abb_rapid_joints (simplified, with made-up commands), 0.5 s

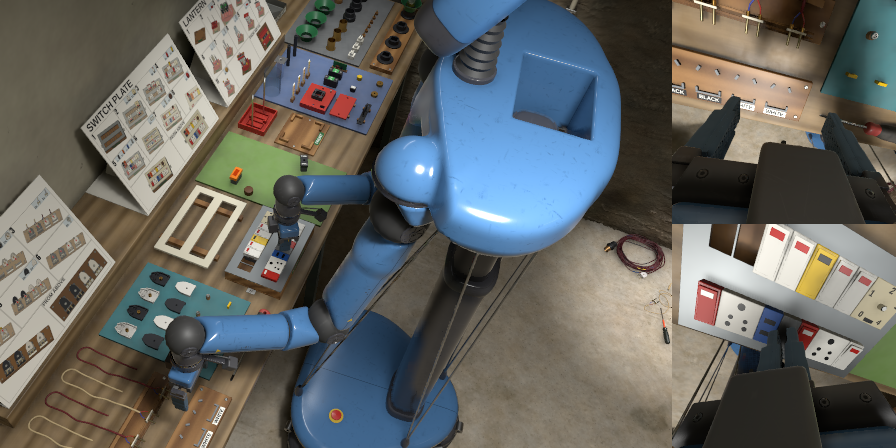R joints -38 -2 108 0 -107 7, 350 -7 75, 0 0 -100, 51 -86 0, 8. L joints 37 10 104 0 -114 -36, 405 456 127, 0 0 -100, 0 -100 0, 94. Torso joints 762. Base. Camera 84 985 1508, 9 -61 -79, -95 -28 11
T_ROB_R: MoveAbsJ [-37.9,-1.6,108.4,-0.2,-106.9,7.4], v10, fine, tool0;
T_ROB_R: g_MoveTo 7.9;
T_ROB_L: MoveAbsJ [36.6,9.9,104.1,0.1,-114.0,-36.4], v10, fine, tool0;
T_ROB_L: g_MoveTo 94.0;
Set_torso [761.7];
Set_base [0.0,0.0,0.0];

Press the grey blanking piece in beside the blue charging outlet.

T_ROB_R: MoveAbsJ [-37.7,-1.8,107.7,-0.2,-106.1,41.3], v20, fine, tool0;
T_ROB_R: g_MoveTo 0.3;
Set_base [0.0,-0.1,0.0];
